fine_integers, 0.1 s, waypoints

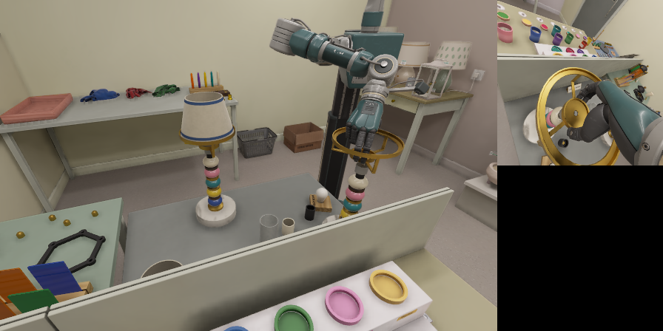R 622 -139 333, 0 0 -100, 88 -47 0, 61, tips 15 8 124, 24 84 126, 7 84 125, -10 43 56, -22 42 51. Base. Camera 1248 -399 659, -85 -8 -52, -9 100 -1
62170,-13896,33345,-26928,-16111,30,6132,1521,766,12438,2389,8397,12558,650,8399,12513,-990,4253,5576,-2184,4202,5063,0,0,0

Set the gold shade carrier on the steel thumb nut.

62506,-13534,33170,-26867,-16241,31,4744,1587,3213,12146,2262,7126,12466,644,7224,12315,-1002,4273,5563,-2147,4203,5051,-23,-49,5
